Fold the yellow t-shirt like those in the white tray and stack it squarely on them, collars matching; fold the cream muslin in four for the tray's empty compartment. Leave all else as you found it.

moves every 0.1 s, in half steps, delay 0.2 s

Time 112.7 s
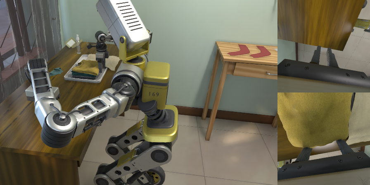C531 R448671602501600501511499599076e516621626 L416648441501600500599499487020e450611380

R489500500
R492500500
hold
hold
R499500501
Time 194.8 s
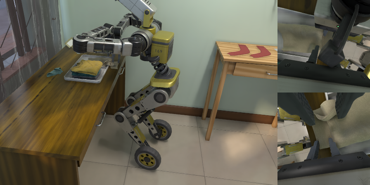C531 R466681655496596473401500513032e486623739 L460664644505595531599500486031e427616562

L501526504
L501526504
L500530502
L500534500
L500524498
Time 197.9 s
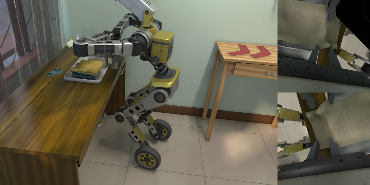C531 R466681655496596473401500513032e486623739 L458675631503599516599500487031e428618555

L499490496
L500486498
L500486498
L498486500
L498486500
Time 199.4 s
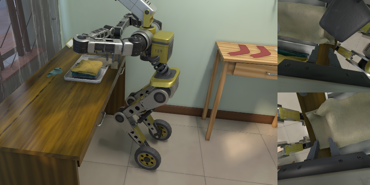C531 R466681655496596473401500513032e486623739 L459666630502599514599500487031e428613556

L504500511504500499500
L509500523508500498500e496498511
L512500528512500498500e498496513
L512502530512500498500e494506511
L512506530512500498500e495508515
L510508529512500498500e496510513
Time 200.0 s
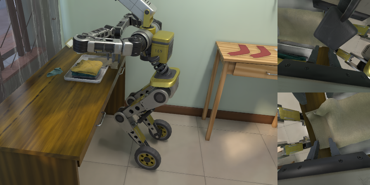C531 R466681655496596473401500513032e486623739 L461666634503598520599500487031e428613559

L512510528512500500500
L512512528512500500500
L509526523
L507542515
L503548505
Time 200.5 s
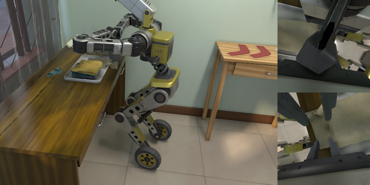C531 R466681655496596473401500513032e486623739 L464669642504595530599500486031e426617563

L502544498
L499534496
L499522496
L500510498
L500504500
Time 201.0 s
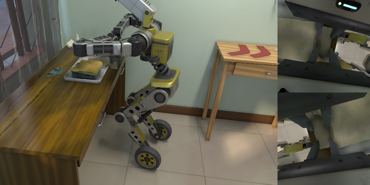C531 R466681655496596473401500513032e486623739 L465680643504595530599500486031e426623564

hold
hold
L499500496
L498500492498500498500
L498502488496500499500
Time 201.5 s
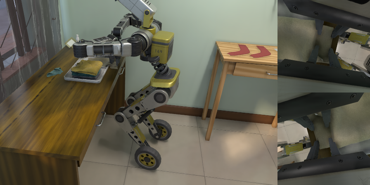C531 R466681655496596473401500513032e486623739 L465681642504595530599500487031e426623563

L498502490494500501500
L500502490494500501500
L500500490494500501500
L498500488492500502500
L497500486490500502500
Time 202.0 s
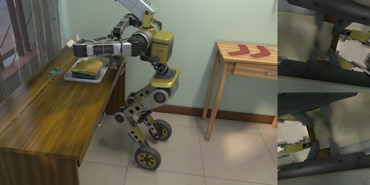C531 R466681655496596473401500513032e486623739 L465681640504597526599499487031e426623563

L497502486488500502500
L497502486488500500500
L498502488488500500500
L500502488488500500500
L500502488488500502500
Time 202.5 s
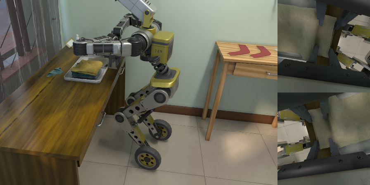C531 R466681655496596473401500513032e486623739 L464681636503599516599499487031e426621565

L498502488488500502500
hold
L500500498
hold
hold
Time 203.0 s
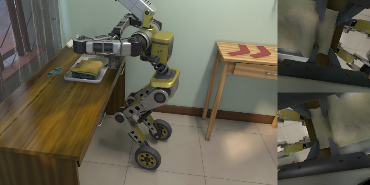C531 R466681655496596473401500513032e486623739 L464681634501600509599500487031e425620568

R500506500505500497500 L500502500
R500506500510500498500
R500506500514500497500
R500506500514500497500 L500502500
R500506500514498497500
R500504500514500497500 L500504500
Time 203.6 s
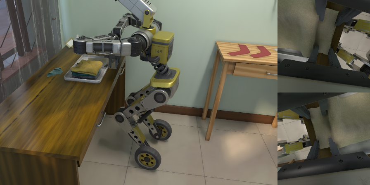C531 R466681655497598479401500513032e483622737 L464681634501600509599500487031e425620568

hold
hold
hold
R500504500
hold
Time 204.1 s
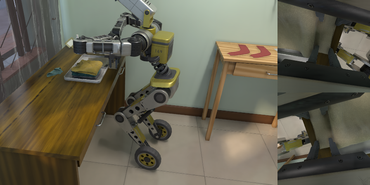C531 R466682655498599487401500513032e479620732 L464682634501600509599500487031e425620568

R500506500 L498506500
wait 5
R500506500500500498492 L500506500500500498492
hold
hold
R502504500500500498497 L500504500500500500497
hold
R502506500
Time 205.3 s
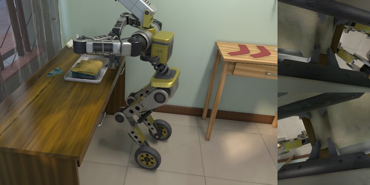C531 R466682655499599487401500513021e479620732 L464682634501600509599500487021e425620568

hold
hold
R502506500500498500492 L500504500500500498492
hold
R502506502502500498497
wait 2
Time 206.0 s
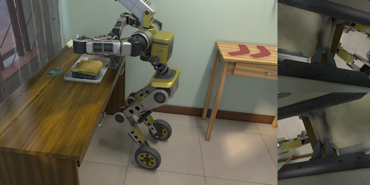C531 R466682655498599487401500513011e479620732 L464682634502600509599500487013e425620568

hold
R502504502500500500496 L502504498500500500495
R502506502
R502506502500500498497 L500504498500500500497
hold
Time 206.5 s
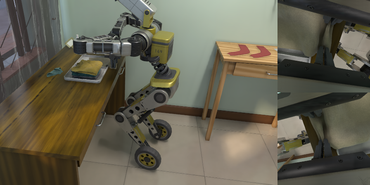C531 R466682655498599488401500513005e479620732 L464682634501600509599500487006e425620568

L500506498
hold
L500504498498500498497
hold
hold
hold
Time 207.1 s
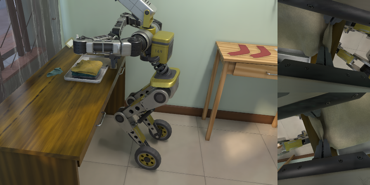C531 R466682655499599487401500513003e479620732 L464682634502600509599499486002e425620568

hold
hold
L500500498500498502500
L500494498
L500494498
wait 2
L502498500498500500533
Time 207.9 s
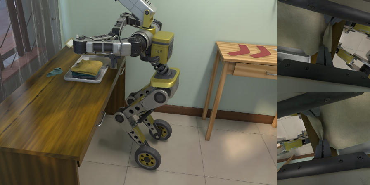C531 R466682655499599487401500513003e479620732 L464681634501600509599500487002e425619568

hold
L502498500500500500500
L502500500
L502504500
L502506500
hold
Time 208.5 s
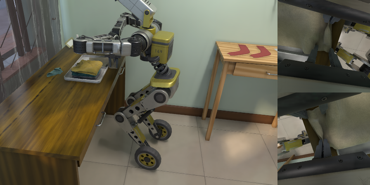C531 R466682655499599487401500513003e479620732 L464680633501600509599500487035e425619568

hold
hold
L499506504
L499508506
L499506504
hold
